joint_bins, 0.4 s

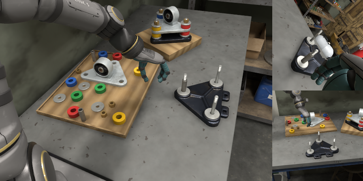R joints -46 16 -46 114 -34 44 90, 475 -66 113, 1 -1 -100, 43 -90 1, 28, tips 13 19 105, 20 59 105, 6 60 105. Torso joints 531. Base. Camera 12 -246 516, 66 34 -67, 41 -91 -6

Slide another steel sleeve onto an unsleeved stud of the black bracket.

81 98 143 162 111 169 203 88 128 128 128 128 128 128 128 128 128 128 128 128 128
